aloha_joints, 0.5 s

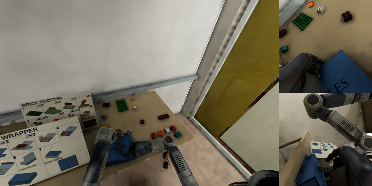R joints -79 -6 69 88 87 -83 -123, 343 33 821, 27 73 -63, -44 67 59, 49, tips 16 3 125, 15 90 125, 6 44 75, -10 40 66, -21 39 60. L joints -29 6 13 106 -5 -87 17, 416 102 795, -22 -7 -97, -98 -1 22, 77, tips 15 18 121, 15 -105 124, 6 -44 75, -10 -40 66, -21 -39 60. Torso joints 569. Base. Camera 115 -7 1443, 79 -6 -61, -7 -100 0
[-0.500, 0.105, 0.235, 1.852, -0.080, -1.526, 0.288, 0.80, 0.015, 0.018, 0.121, 0.015, -0.105, 0.124, 0.006, -0.044, 0.075, -0.010, -0.040, 0.066, -0.021, -0.039, 0.060, -1.372, -0.101, 1.204, 1.542, 1.525, -1.449, -2.151, 0.51, 0.016, 0.003, 0.125, 0.015, 0.090, 0.125, 0.006, 0.044, 0.075, -0.010, 0.040, 0.066, -0.021, 0.039, 0.060, 0.569, 0.000, 0.000, 0.000]

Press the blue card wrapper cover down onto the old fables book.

[-0.516, 0.050, 0.220, 1.896, -0.105, -1.479, 0.341, 0.51, 0.033, -0.014, 0.128, 0.015, -0.105, 0.124, 0.006, -0.044, 0.075, -0.011, -0.040, 0.066, -0.021, -0.038, 0.060, -1.298, -0.226, 1.106, 1.648, 1.578, -1.355, -2.007, 0.35, 0.016, 0.017, 0.125, 0.015, 0.090, 0.126, 0.006, 0.044, 0.075, -0.010, 0.040, 0.066, -0.021, 0.039, 0.060, 0.568, 0.000, 0.000, 0.000]
